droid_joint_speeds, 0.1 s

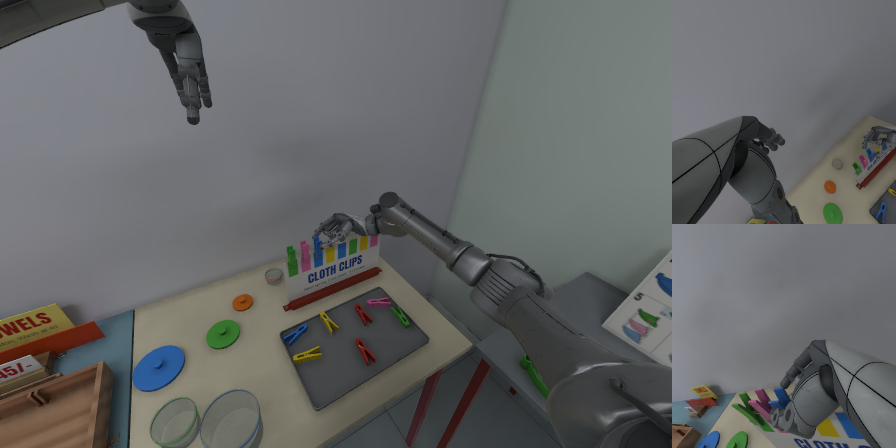R joints 48 42 -31 63 114 -50 9, 791 -204 229, -14 89 -43, 99 16 1, 19, tips 15 26 134, 16 75 135, 7 47 73, -11 44 66. L joints 107 40 -58 91 76 -100 71, 676 20 638, 0 0 -100, -100 0 0, 104, tips 9 10 133, 25 -112 135, 7 -113 135, -11 -113 131. Torso joints 839. Base. Camera 142 -31 737, 79 -27 -56, -32 -95 0

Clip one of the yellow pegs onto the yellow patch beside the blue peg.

[-0.01, 0.02, -0.01, 0.05, -0.01, 0.02, 0.04, 0.81, 0.000, 0.000, 0.000, 0.000, -0.011, 0.000, 0.004, 0.000, 0.029, 0.000, 0.003, 0.011, 0.00, 0.00, 0.00, 0.00, 0.00, 0.00, 0.00, 0.00, 0.000, 0.000, 0.000, 0.000, 0.000, 0.000, 0.000, 0.000, 0.000, 0.000, 0.000, 0.000, 0.000, 0.000, 0.000, 0.00]
